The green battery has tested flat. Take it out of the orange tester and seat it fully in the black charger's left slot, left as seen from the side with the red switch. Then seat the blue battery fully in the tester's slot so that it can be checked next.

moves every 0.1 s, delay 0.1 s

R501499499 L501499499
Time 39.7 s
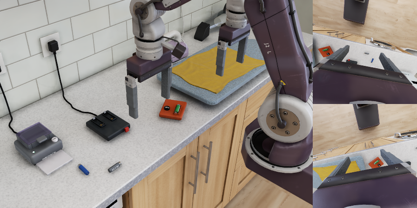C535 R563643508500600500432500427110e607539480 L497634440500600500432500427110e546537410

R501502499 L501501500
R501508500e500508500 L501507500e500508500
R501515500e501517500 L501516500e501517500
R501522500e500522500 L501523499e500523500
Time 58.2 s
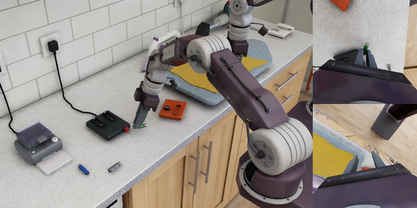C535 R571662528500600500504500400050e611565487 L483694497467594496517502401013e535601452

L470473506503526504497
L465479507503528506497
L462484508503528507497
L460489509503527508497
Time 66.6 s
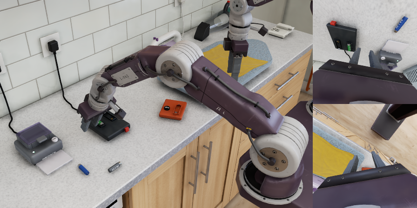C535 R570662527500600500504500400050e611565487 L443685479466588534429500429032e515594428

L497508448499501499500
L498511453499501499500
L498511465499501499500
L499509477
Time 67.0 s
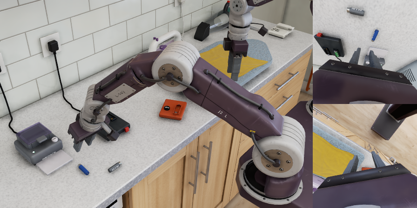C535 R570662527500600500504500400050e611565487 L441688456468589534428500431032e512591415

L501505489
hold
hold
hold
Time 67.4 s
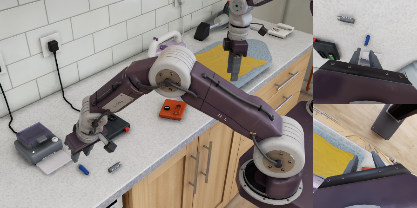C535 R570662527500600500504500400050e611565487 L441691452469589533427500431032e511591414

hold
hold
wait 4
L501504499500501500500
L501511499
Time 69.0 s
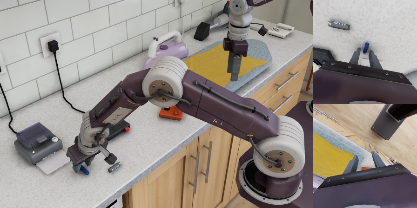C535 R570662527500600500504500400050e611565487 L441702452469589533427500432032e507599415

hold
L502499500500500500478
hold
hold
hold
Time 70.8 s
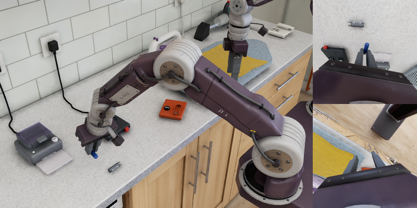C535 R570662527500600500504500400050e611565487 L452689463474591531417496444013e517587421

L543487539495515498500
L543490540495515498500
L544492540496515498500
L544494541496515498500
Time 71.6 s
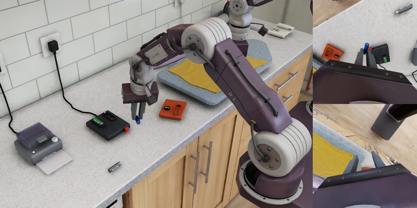C535 R570662528500600500504500400050e611565487 L489683497490596526401494484013e533585439

L544499541498516498500
L544501540498516498500
L543503540499515497500
L542504538499515497500
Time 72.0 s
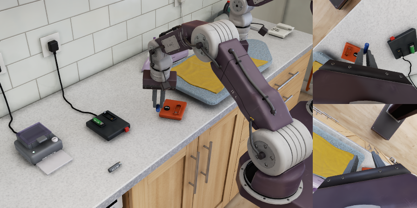C535 R570662528500600500504500400050e611565487 L507683514498597523400496507013e539592449

L538505535500514498500
L529505527500510498500
L519504517501506498500
L509501507501503499500
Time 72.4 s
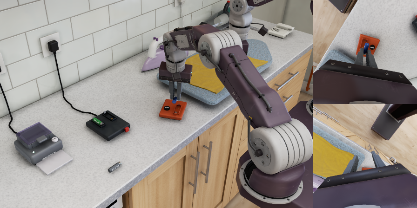C535 R571662528500600500504500400050e611565487 L521685527505598521403500524013e543602457

hold
L500499499
hold
hold
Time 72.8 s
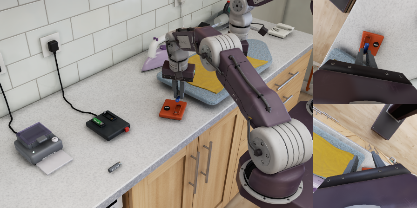C535 R571662528500600500504500400050e611565487 L523686529506597522403500526013e543603457

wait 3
L501499498
L501500498
L500504497
L499508496500501500500
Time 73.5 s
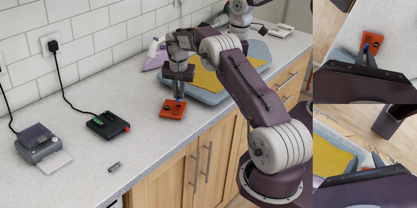C535 R571662528500600500504500400050e611565487 L523686528506597522403500526013e543602457

L499511496
L499511496
L500510496
L500509498
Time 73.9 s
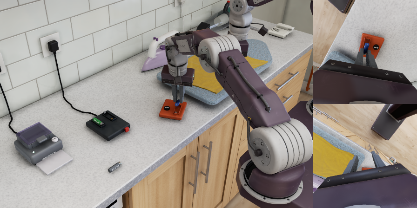C535 R570662528500600500504500400050e611565487 L522691527506597522404500527013e542604457

L501507499
L501505500
L501504501
L501504501501500500500
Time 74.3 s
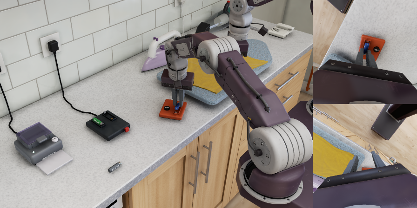C535 R571662528500600500504500400050e611565487 L522694527506597522404500527013e542606458

L501503501505500499500
L501502499510500497500
L501501498513500496500
L500501497515500496500
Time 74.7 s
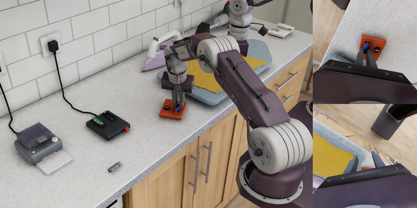C535 R571662528500600500504500400050e611565487 L523696528509595531404500527013e541601455

L499502497514500496500
L499502496512500497500
L499500497507500498500
hold
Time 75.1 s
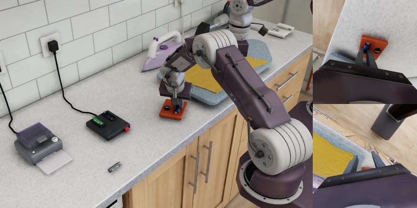C535 R571662528500600500504500400050e611565487 L522696527513587548404500527013e538597451

hold
hold
hold
L501499499500500500510
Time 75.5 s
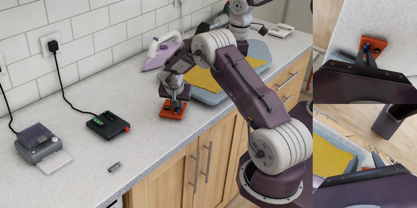C535 R571662528500600500504500400050e611565487 L522696527513587548404500527013e538597451

L501498499500500500507
hold
L500499499
L500498499
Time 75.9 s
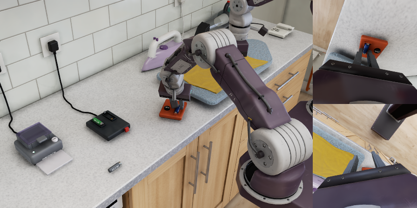C535 R570662528500600500504500400050e611565487 L522696527513587548404500527020e538597451

L500494499
L501489499
L501487499
L500488499
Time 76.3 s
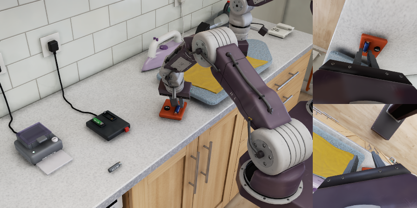C535 R570662528500600500504500400050e611565487 L522694527513587548404500527020e538595451

L500493499
hold
hold
L501499499500500500481
hold
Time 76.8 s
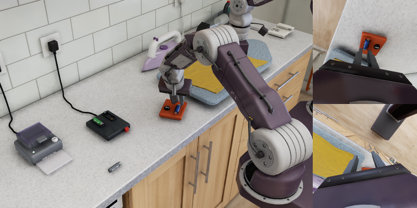C535 R570662528500600500504500400050e611565487 L522691527513587548404500527020e538594450

hold
hold
hold
L500501499
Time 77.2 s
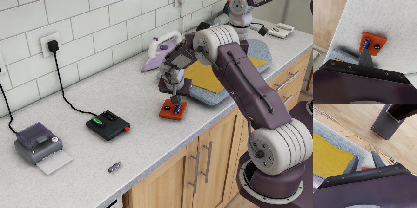C535 R571662528500600500504500400050e611565487 L522691527513587548404500527000e539594450

L500503499
L500505499
L500506498
L501507498
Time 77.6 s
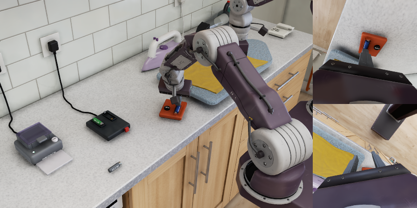C535 R570662528500600500504500400050e611565487 L522693527513587548404500527000e538595451

L501506499
hold
L500501499
hold
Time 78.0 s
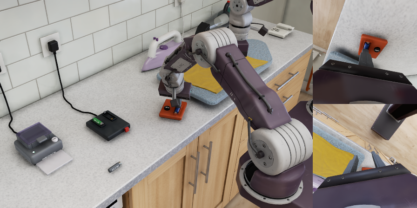C535 R571662527500600500504500400050e611565487 L522695527513587548404500527000e538596451

hold
L501497499
L501492498500500500540
L502481495500500500540
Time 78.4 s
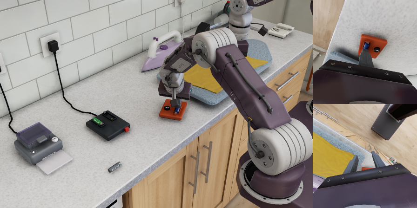C535 R570662528500600500504500400050e611565487 L522694527513587548404500527000e538595451

L503472491500500500540
L505464483500500500540
L507460477500500500540
L507460475500500500540
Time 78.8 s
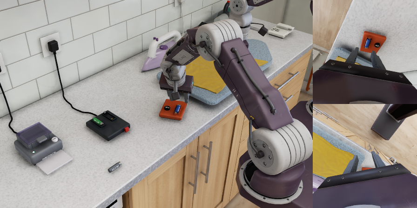C535 R570662528500600500504500400050e611565487 L523684524513587548404500527046e540587446

L507464476500500500535
L506473481
L504482487
L502491494
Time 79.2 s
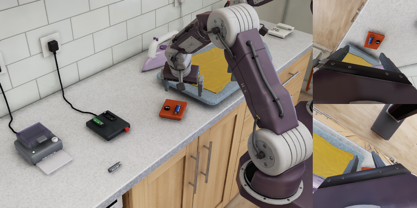C535 R571662527500600500504500400050e611565487 L526670515513586549403499526110e545575436

hold
hold
hold
hold
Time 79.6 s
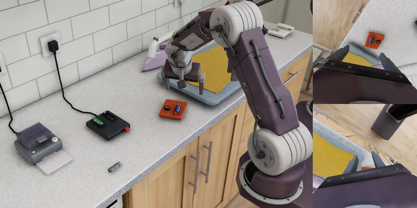C535 R570662528500600500504500400050e611565487 L526668513513586549404500526110e545574435

hold
hold
hold
hold
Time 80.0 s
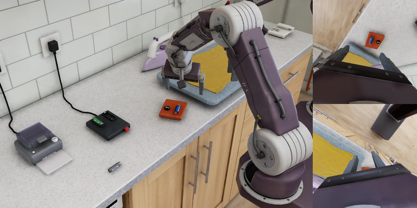C535 R570662528500600500504500400050e611565487 L526668513513586549404500526110e545574435

hold
hold
hold
hold
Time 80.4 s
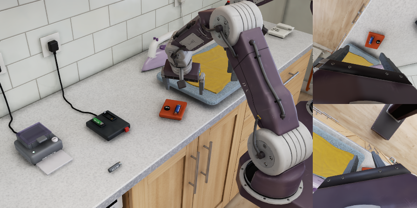C535 R570662528500600500504500400050e611565487 L526668513513586548404500526110e545574435

done
